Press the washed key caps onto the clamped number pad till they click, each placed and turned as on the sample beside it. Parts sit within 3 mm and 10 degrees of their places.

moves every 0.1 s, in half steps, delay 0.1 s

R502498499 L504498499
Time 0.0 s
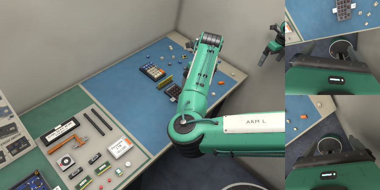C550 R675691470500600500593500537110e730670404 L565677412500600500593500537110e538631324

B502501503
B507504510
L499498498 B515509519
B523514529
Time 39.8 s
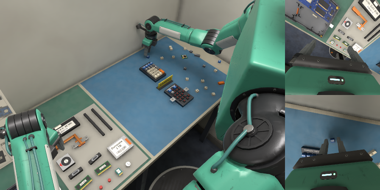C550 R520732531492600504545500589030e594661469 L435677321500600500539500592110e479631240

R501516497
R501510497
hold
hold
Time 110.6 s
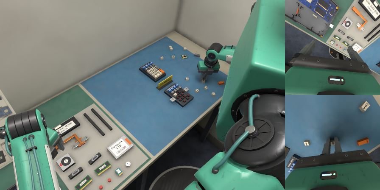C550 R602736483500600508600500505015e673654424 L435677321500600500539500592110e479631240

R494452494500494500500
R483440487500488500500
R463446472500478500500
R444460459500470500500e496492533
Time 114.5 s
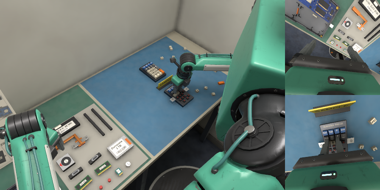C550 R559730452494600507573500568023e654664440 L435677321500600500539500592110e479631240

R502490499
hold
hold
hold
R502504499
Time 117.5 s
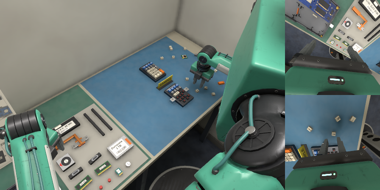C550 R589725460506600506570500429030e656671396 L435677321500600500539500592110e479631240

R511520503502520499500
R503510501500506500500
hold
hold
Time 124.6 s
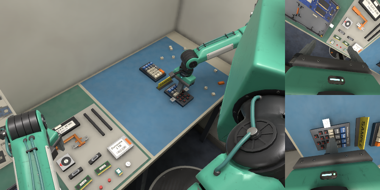C550 R562730451494600495432499573000e648640474 L436677321500600500539500592110e479631240

hold
R502512499
R502494499
R503484501497502503500
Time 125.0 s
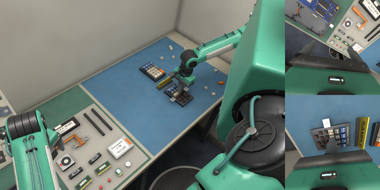C550 R562730451495600495432500573000e648640474 L435678321500600500539500592110e479632240

R504476505499510503500
R515468520501532502500
R526464540500556500540
R536470564500576500540e541460497
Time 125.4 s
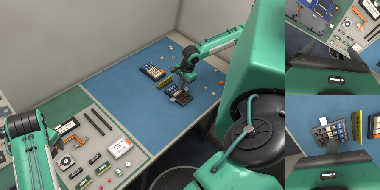C550 R563725455493600495444500583000e650636476 L435677321500600500539500592110e479631240

R543478587500590500540e551462487
R552488599500598500520e551472477
R554496604500598500500e548490467
R556500606502598499500e542510456
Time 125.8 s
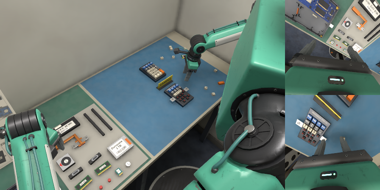C550 R572720474491600500508500600050e660628474 L435677322500600500539500592110e479631240

R554500606502598499500e533524453
R554500606502598499500
R554500606500598500500
R554500606500598500500
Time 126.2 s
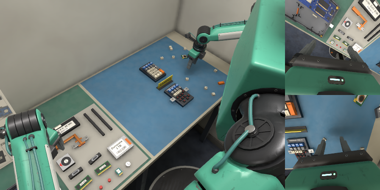C550 R584720497494600506572500569050e668631465 L435677321500600500539500592110e479631240

R554502604501596497500
R552500605501596497500
R551500603502594499500
R548504600502580499500
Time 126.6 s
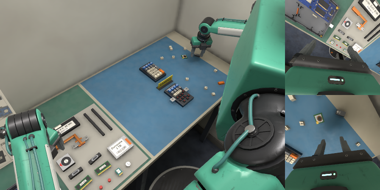C550 R595720520500600508600500504050e666640459 L435677322500600500539500592110e479631240

R545512591502560499500e461518523
R535524575502534499500
R526536554
R514534529500502500500
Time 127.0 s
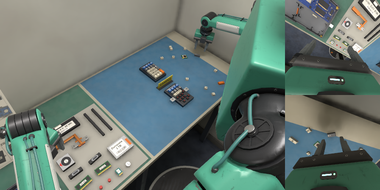C550 R604725538503600508594500467050e659644463 L435677322500600500539500592110e479631240

R506522511
R502510499
R501502497502498499500
R499498498
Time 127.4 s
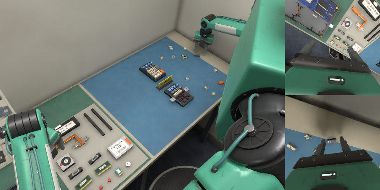C550 R605729541503600508594500466050e655646464 L435677322500600500539500592110e479631240

hold
hold
hold
R501496496
hold
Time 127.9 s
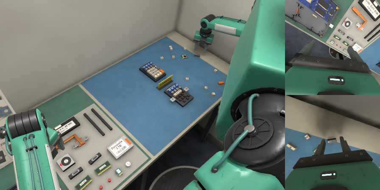C550 R605729541503600508594500467050e655646464 L435677322500600500539500592110e479631240

hold
R499498498
hold
hold
R499508496
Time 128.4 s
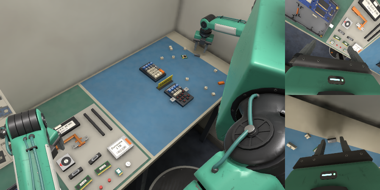C550 R605729541503600508594500467050e655646464 L435677322500600500539500592110e479631240

R496518495
R494524496500502500500
R497522497
R499516498
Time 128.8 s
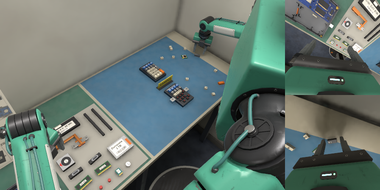C550 R604733540503600508594500466050e654648464 L435677322500600500539500592110e479631240

R501510497
hold
hold
R502496499500500500460
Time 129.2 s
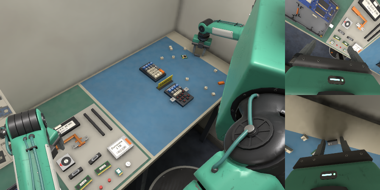C550 R604736540503600508594500466050e652649463 L435677322500600500539500592110e479631240

R502496499500500500460
R499498498500500500460
R499498498
hold
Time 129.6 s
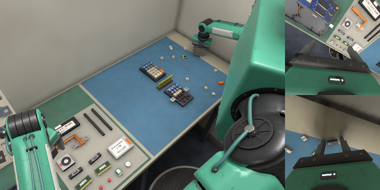C550 R604736540503600508594500466050e652649464 L435677322500600500539500592110e479631240

hold
R501496497502500499466
hold
R501498497
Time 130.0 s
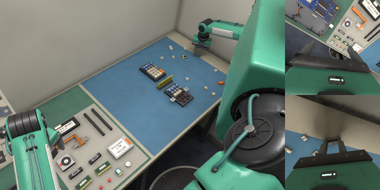C550 R604735540503600508594500466034e652649464 L435677322500600500539500592110e479631240

hold
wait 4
R502482499
R501466497
R498446486
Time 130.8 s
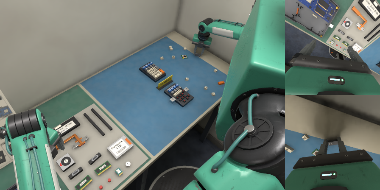C550 R604733541503600509594500466034e653649464 L435677322500600500539500592110e479631240

R492438471
R481444447498502501500
R470458423498506501500
R462476399500512500500e527510461
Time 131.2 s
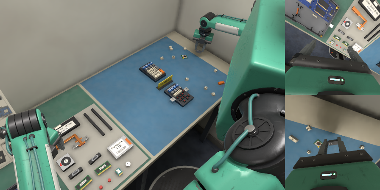C550 R601722532503600508594500465034e659645462 L436677322500600500539500592110e479631240

R455492382500518500500e520520453
R452500373499520503500e511532450
R450498373499520503500e504536448
R450498373498520501500e496540449
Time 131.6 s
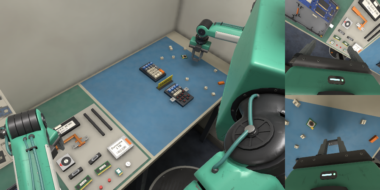C550 R591720508504600508588500453034e664649452 L435677322500600500539500592110e479631240

R450498373500522500500e489542449
R452500375500522500500e484544446
R452498375498520501500e479544444
R454502380498520501500e473544444
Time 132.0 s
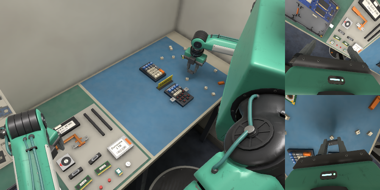C550 R581720481505600508580500440034e663658440 L435677322500600500539500592110e479632240

R457508390500520500500e470544442
R465520413500518500500e472538448
R476528434498514501500e475530458
R488526464498508501500e485518473
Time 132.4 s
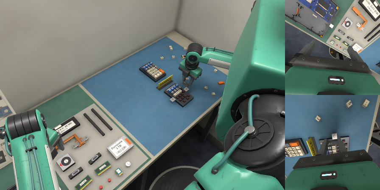C550 R572723460507600507571500429034e658667428 L435677321500600500539500592110e479631240

R495518485500504500500e492508488
R501510496
hold
hold
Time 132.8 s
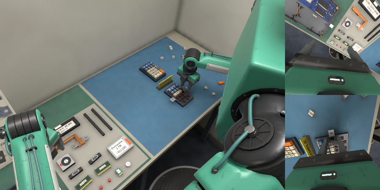C550 R571727456507600506568500427034e656669424 L435677321500600500539500592110e479631240

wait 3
R503500501
R503500503
hold
hold
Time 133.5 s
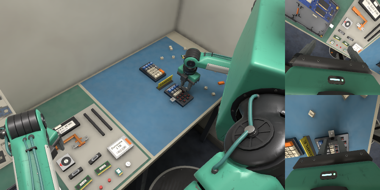C550 R571727457507600506568500427034e656669424 L435677321500600500539500592110e479631240

hold
R501502497
R499504498
R500508500
R500510500
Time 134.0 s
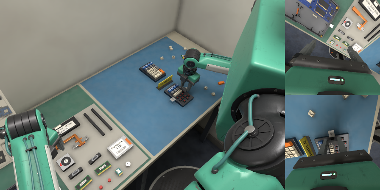C550 R571728457507600506568500427034e656669424 L435677321500600500539500592110e479631240

R502510499
R502508499501502502510
R502504499500502500507
R502500499500500500500
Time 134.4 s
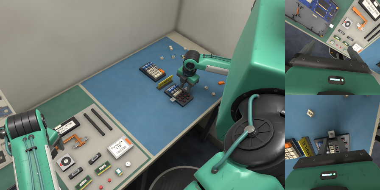C550 R571730457506600506568500427043e655669423 L435677321500600500539500592110e479631240

hold
hold
hold
R502494499
R502490499500500500460
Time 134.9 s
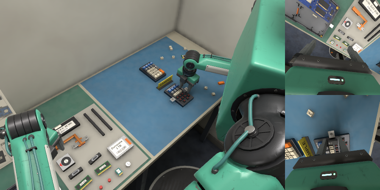C550 R571730457506600506568500427041e655669423 L435677321500600500539500592110e479631240

R502490499
hold
hold
R503500501
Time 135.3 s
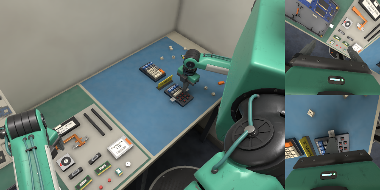C550 R571728457507600506568500427000e655669423 L435677321500600500539500592110e479631240

R503506501
R502510499
R501516497
R502518499
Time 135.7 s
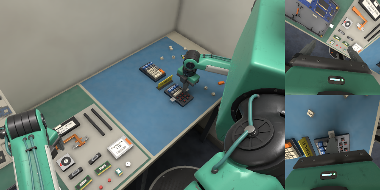C550 R571729457506600506568500427000e655669423 L435677321500600500539500592110e479631240

R502526499
R502532499
R502534499
hold
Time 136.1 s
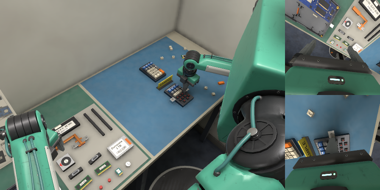C550 R571730457506600507568501427000e655669423 L436677321500600500539500592110e479631240

hold
R502512499
R502494499e504498505
R502482499
R503472501
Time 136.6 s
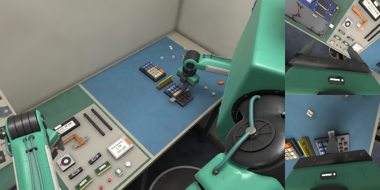C550 R571730457507600506568500427000e655670423 L435678321500600500539500592110e479632241

R503462509500496500500
R501456527500490500530
R497462556500480500500
R494474584500472500500
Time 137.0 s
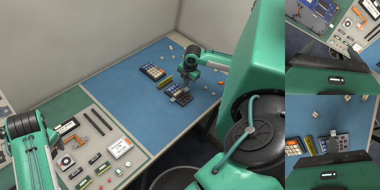C550 R571722459506600506571500429000e656668427 L435677321500600500539500592110e479631240

R493486612500468500500e488470590
R492496629500466500500e483466596
R492498635501464502500e476464592
R492498635501464502500e471466585
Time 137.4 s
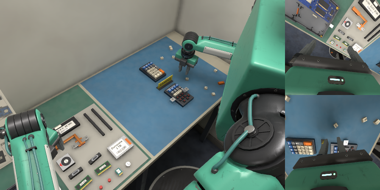C550 R569719481505600508585500447030e653662445 L435677322500600500539500592110e479631240

R491498638500466500500e464466581
R490500636500466500500e458466577
R490504630502466499500
R493512618503466501500
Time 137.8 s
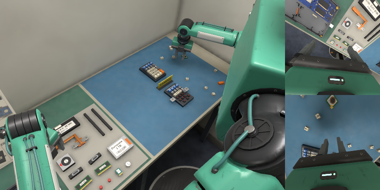C550 R566719511503600508596500471030e646655462 L435677321500600500539500592110e479631240

R495530592501470502500
R497546566502476499500
R499544534502484499500
R500530513
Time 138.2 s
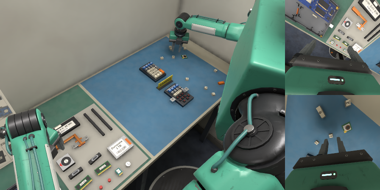C550 R565725532501600508600500492030e636652471 L435677322500600500539500592110e479631240

R500516500
hold
R501498497500498500500
hold
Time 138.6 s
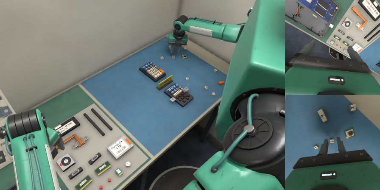C550 R564729534500600509600500495030e634653471 L435677322500600500539500592110e479631240

hold
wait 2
R501498496
hold
hold
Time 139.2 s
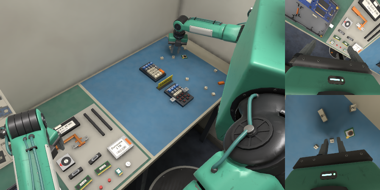C550 R564729534500600509600500496030e634653471 L435677322500600500539500592110e479631240

hold
R501508497500502500500
R501518496
R499524496500502500500
R497522499
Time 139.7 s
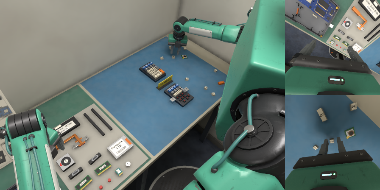C550 R564732534501600508600500495030e633654471 L435677322500600500539500592110e479631240

R499516498501502502500
R501508497
hold
R502500499
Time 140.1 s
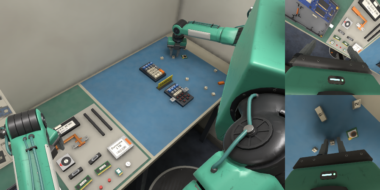C550 R564736534500600508600500494030e631655470 L435677322500600500539500592110e479631240

R502498499502500499470
hold
hold
hold
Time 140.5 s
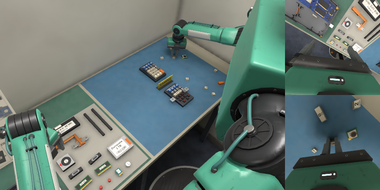C550 R564736534500600509600500494015e631656470 L435677322500600500539500592110e479631240

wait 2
R501480497
R501460496500498500500
R499438485500488500500
R501428470498472501500
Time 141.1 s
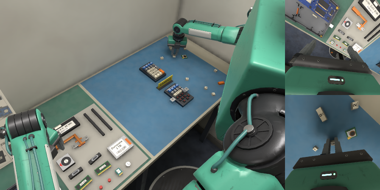C550 R564732534500600509600500494015e633654470 L435677322500600500539500592110e479631240

R498432444498448501500
R496450417500428500500
R495474388500416500500
R493490370498410501500
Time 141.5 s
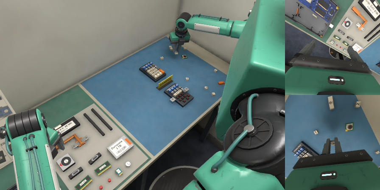C550 R563719523497600509596500529015e644646472 L435677322500600500539500592110e479631240

R492498361498408501500e536460507
R491500360500408500500
R491500360500406500500
R491500360498408501500
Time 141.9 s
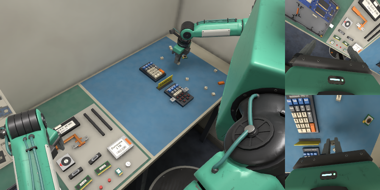C550 R561718494493600506556499583015e653638473 L435677322500600500539500592110e479631240

R491498360498408501500
R490498362500408500500
R491504366500408500500
R491512377498410501500
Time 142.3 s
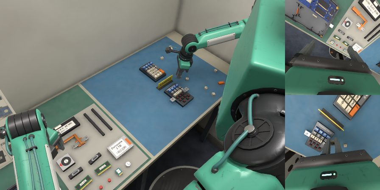C550 R559718465491600500492499600015e652634476 L435677322500600500539500592110e479631240

R493526401498420501500
R496538430500436500500
R499534458500460500500
R500524481500482500500
